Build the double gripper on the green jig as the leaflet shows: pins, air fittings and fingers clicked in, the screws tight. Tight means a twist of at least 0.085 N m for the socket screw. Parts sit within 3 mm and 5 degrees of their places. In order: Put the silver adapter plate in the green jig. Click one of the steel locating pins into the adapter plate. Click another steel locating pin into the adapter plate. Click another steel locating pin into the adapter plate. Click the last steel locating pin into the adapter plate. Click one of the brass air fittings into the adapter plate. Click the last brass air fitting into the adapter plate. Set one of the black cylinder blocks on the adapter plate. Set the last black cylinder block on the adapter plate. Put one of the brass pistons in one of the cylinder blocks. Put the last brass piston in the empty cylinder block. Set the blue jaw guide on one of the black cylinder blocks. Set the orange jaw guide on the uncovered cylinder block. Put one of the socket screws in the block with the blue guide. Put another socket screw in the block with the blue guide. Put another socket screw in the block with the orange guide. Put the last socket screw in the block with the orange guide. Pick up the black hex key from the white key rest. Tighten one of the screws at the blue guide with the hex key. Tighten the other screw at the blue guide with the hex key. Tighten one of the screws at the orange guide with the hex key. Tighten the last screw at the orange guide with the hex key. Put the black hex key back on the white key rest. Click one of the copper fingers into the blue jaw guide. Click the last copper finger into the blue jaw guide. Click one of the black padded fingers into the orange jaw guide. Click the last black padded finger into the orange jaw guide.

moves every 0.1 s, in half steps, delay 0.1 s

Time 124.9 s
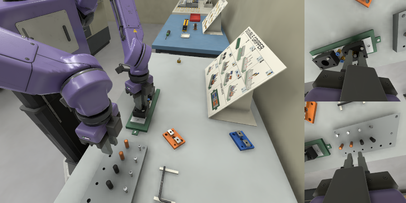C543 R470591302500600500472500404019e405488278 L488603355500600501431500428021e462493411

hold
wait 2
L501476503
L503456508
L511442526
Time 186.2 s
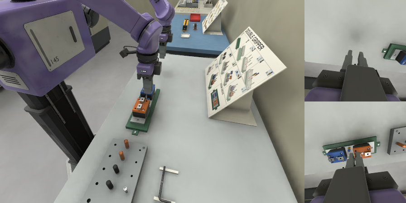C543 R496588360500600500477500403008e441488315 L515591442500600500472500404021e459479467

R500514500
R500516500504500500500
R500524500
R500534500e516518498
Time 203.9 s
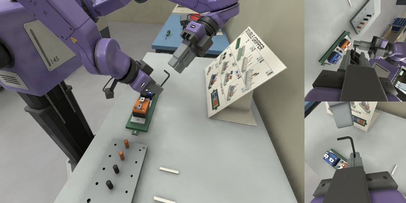C543 R506576346561571535549501413005e419472324 L517559353438571466438430466030e488511426

hold
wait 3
L492510493502500501500
L484522487504500501500
L477530482
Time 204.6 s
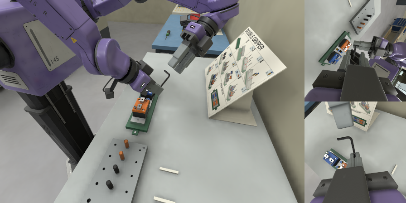C543 R506576346561571535548501413005e419472324 L517560352438571466438430465030e488511426

L474532483
L475530486
L478524489
L486514492
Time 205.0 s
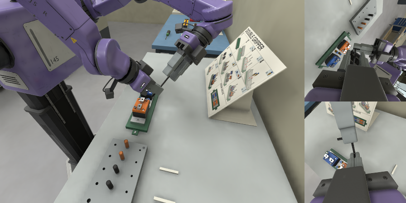C543 R506576346561571535548501413005e419472324 L512565349438571467438430464030e487511425

hold
hold
L500502500500500500470
hold
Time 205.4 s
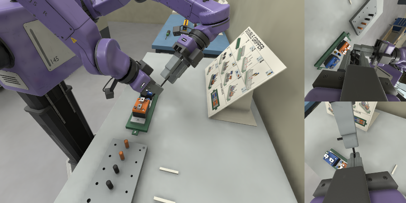C543 R506576346561571535548501413005e419472324 L511567349438571467438430465013e487511425

hold
hold
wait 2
R498498499500500500522
hold
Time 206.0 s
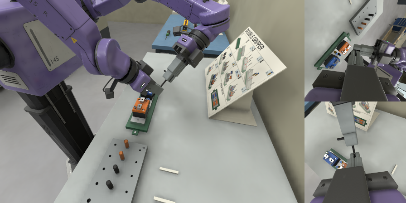C543 R506576346561571535548501412016e419472324 L511567349438571467438430465005e487511425

hold
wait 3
Re501500496
Re502502479
Re502504462
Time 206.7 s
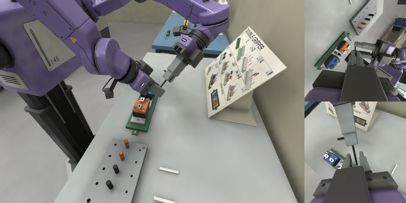C543 R506576346561571535548501412027e419471323 L511567349438571467438430465005e487511425

R494494498e492502445
R484482491e474498431
R470466484e453494419
R460452477e433502383
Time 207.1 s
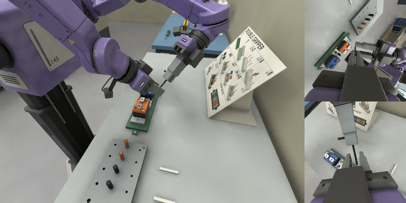C543 R505575345561571535548501412027e418472316 L511567349438571467438430465005e487511425

R451448472e423534327 L497498501502498501500
R453454462501498498500e422576292 L494500509507486499500
R455468450500494500500e421608298 L493502517514472497500
R460490428500488500500e422636318 L493502529523456496500
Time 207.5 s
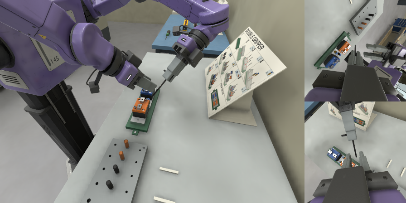C543 R498566341562571535548501413027e406475291 L511567349439571466439430462005e487510426

R460510413499482502500e416658344 L491502539529444497500
R458524399500476500500e406688363 L490502548532436496500
R457532392500474500500e402710394 L487504549535434494500
R457534388500474500500e405716430 L487504549535432494500
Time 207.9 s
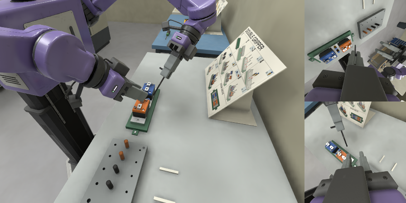C543 R491566327559571540556500417027e391501262 L510568355451578461453439436005e482497434

R458534390499476502500e418692463 L487504549535432494500
R462532401499478502500 L487504553535432494500
R469526416499482502500 L488504556536434495500
R478518437499488502500 L488504556536434495500
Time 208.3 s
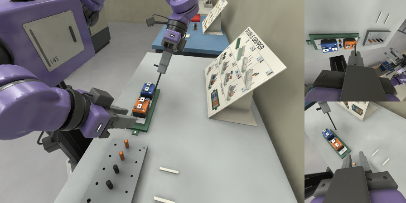C543 R484571309552570548568500426027e376534253 L507568363470588462483456412005e471484438

R485512457499492502500 L489502554535434494500
R491508475 L487502555535434494500
R496504490 L487502555535432494500
L484502556535432494500
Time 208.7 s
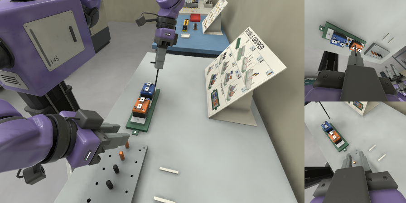C543 R480574300549570551572501431027e372543254 L505569373488596474523477405005e453473431

L484502556535434494500e424482448
L484504556534436496500e441488459
L486508552532440496500e459494473
L488522540525454497500e485500483
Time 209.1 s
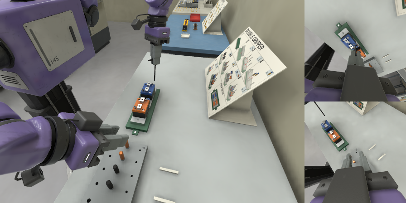C543 R480574300549571551572501431027e372543254 L502569382497599489554492416005e444470425

L491534527516470498500e506506491
L495540513509484499500e520508497
L499536504e523508501
L500522500
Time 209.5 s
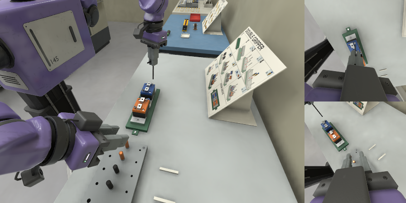C543 R480574300549571551572501431027e372543254 L501574387500600500571501430005e443471423

hold
hold
hold
hold
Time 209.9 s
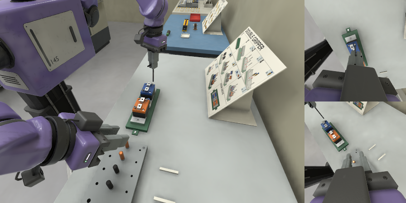C543 R480574300549571551572501431027e372543254 L501577387500600501572501431005e445471423

hold
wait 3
L497508501498500499500
L496516500
L496520500
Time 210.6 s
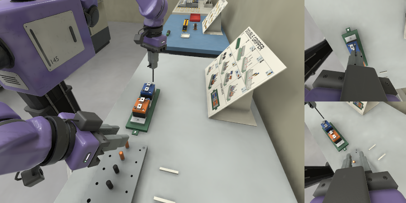C543 R480574300549571551572501431027e372543254 L501578387500600500572500431005e445471423

L496516500
L498514499
L500512500
hold
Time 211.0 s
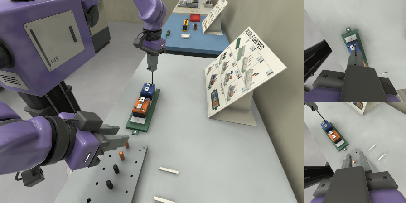C543 R480574300549571551572501431027e372543254 L500581387500600500572500431005e446472423

hold
hold
L500502500500526500500
L500504500500554500500
L500504500500594500500
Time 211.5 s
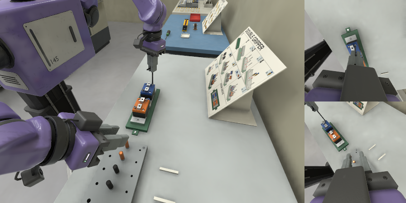C543 R480574300549571551572501431027e372543254 L500581387500600500570500429005e447472423

L499504502497622501500
L499504502499642502500
L500504500499650502500
L500504500499652502500e560522576
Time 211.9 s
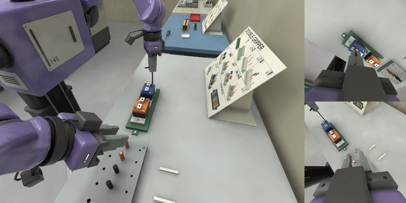C543 R480574300549571551572501431027e372543254 L500581387501600500514500401005e452472431

L500504500499652502500
L500504500499652502500
L500504500499652502500e560542571
L500504500500652500500
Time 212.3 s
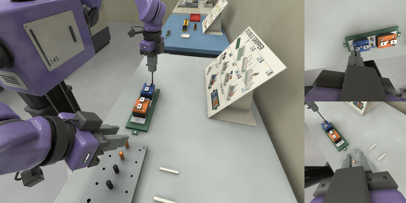C543 R480574300549571551572501431027e372543254 L500581387500600500432500427005e461476442

L500504500500652500500
L500504500497652501500e553556562
L500504500497652501500
L500504500497652501500
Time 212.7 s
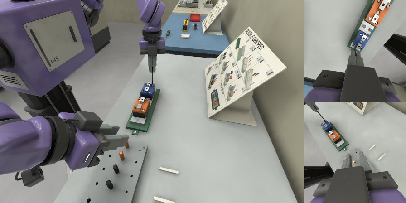C543 R480574300549571551572501431027e372543254 L500581387500600501400500507005e470484453

L500504500497652501500e543562548
L500504500500652500500
L500504500499652502500e536564538
L500504500499652502500
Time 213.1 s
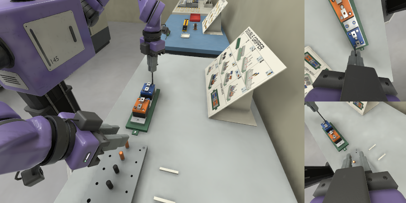C543 R480574300549571551572501431027e372543254 L500581387500600501452500588005e479495462

L500504500499652502500
L500504500497652501500e526560527
L500504500497652501500
L500504500497652501500
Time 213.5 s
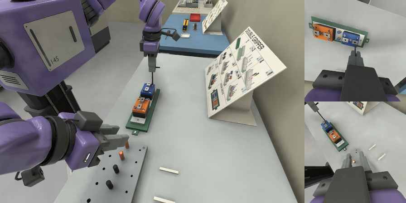C543 R480574300549571551572501431027e372543254 L500581387500600501538499592005e483505466

L502504501500648500500e519556518
L500504500500628500500
L500502500500600500500
L500494500497562501500
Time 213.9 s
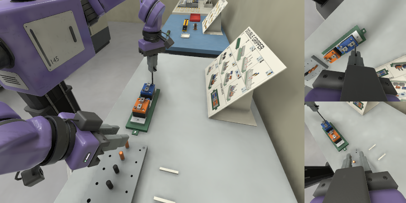C543 R480574300549571551572501431027e372543254 L500581387501600501594499535005e486512468

L500484500497526501500
L500482500497486501500
L500486500500450500500
L500496500500410500500e490468494
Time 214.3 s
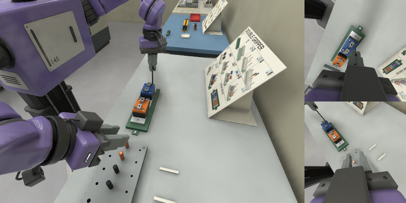C543 R481574300549571551572501431027e372543254 L500580387500600500598500520005e485513469

L500498500500378500500
L500500500500360500500e484456487
L500500500500352500500
L500498500502350501500
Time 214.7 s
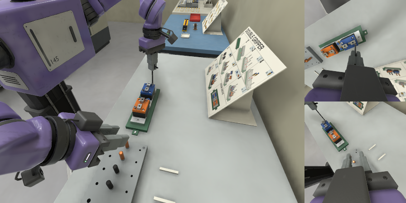C543 R480574300549571551572501431027e372543254 L500579387500600500567500574005e483506468

L500498500502350501500e477448478
R500500500 L500498500500350500500
L500500500500350500500
L500500500500348500500e468444468
